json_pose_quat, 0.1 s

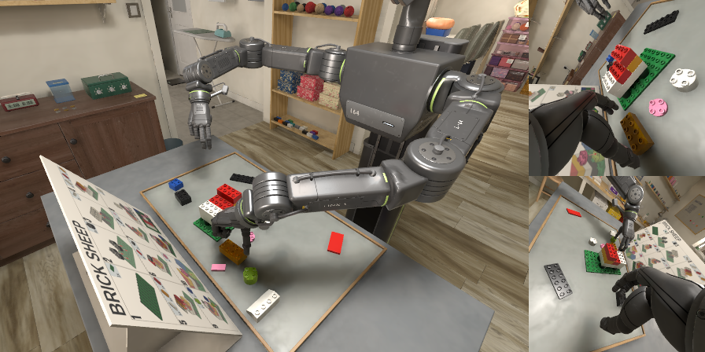R 539 -296 139, 0 -1 -100, 54 84 0, 44, tips 13 11 105, 20 68 105, 5 68 105, -8 34 56, -18 33 50. L 661 18 57, 17 3 -99, -19 98 0, 76, tips 13 5 104, 20 -84 106, 5 -84 105, -8 -34 56, -18 -33 50. Base. Camera 864 376 535, -52 -62 -59, -77 63 1
{"right": {"position": [0.539, -0.296, 0.139], "rotation": [0.002, 0.279, 0.960, -0.002], "gripper": 0.044, "thumb": [0.013, 0.011, 0.105], "index": [0.020, 0.068, 0.105], "middle": [0.005, 0.068, 0.105], "ring": [-0.008, 0.034, 0.056], "little": [-0.018, 0.033, 0.050]}, "left": {"position": [0.661, 0.018, 0.057], "rotation": [0.084, -0.096, 0.992, 0.007], "gripper": 0.076, "thumb": [0.013, 0.005, 0.104], "index": [0.020, -0.084, 0.106], "middle": [0.005, -0.084, 0.105], "ring": [-0.008, -0.034, 0.056], "little": [-0.018, -0.033, 0.050]}, "base": [0.000, 0.000, 0.000]}

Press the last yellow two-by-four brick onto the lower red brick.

{"right": {"thumb": [0.013, 0.011, 0.104], "index": [0.020, 0.067, 0.105], "middle": [0.005, 0.067, 0.105], "little": [-0.018, 0.032, 0.050]}, "left": {"position": [0.661, 0.018, 0.055], "rotation": [0.085, -0.096, 0.992, 0.007], "ring": [-0.008, -0.034, 0.055], "little": [-0.018, -0.033, 0.051]}}
